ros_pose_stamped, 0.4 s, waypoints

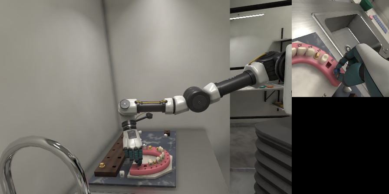R 595 -250 74, 0 2 -100, -3 100 2, 0, tips 11 36 124, 18 56 125, 7 45 70, -10 42 62, -22 40 56. Base. Camera 663 427 486, -18 -96 -19, -98 20 -9
pose: {position: {x: 0.5951, y: -0.2496, z: 0.0743}, orientation: {x: -0.015, y: 1.000, z: 0.009, w: 0.003}}
gripper: {position: 0.0000}
thumb: {thumb_x: 0.0114, thumb_y: 0.0359, thumb_z: 0.1240}
index: {index_x: 0.0181, index_y: 0.0562, index_z: 0.1245}
middle: {middle_x: 0.0067, middle_y: 0.0447, middle_z: 0.0695}
ring: {ring_x: -0.0098, ring_y: 0.0422, ring_z: 0.0621}
little: {little_x: -0.0219, little_y: 0.0405, little_z: 0.0564}
base: {forward: 0.0000, left: 0.0000, turn_left: 0.000}

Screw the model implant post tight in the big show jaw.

pose: {position: {x: 0.5957, y: -0.2500, z: 0.0742}, orientation: {x: -0.015, y: 1.000, z: 0.008, w: 0.003}}
gripper: {position: 0.0036}
thumb: {thumb_x: 0.0161, thumb_y: 0.0317, thumb_z: 0.1228}
index: {index_x: 0.0151, index_y: 0.0608, index_z: 0.1243}
middle: {middle_x: 0.0068, middle_y: 0.0447, middle_z: 0.0688}
ring: {ring_x: -0.0098, ring_y: 0.0422, ring_z: 0.0614}
little: {little_x: -0.0216, little_y: 0.0405, little_z: 0.0565}
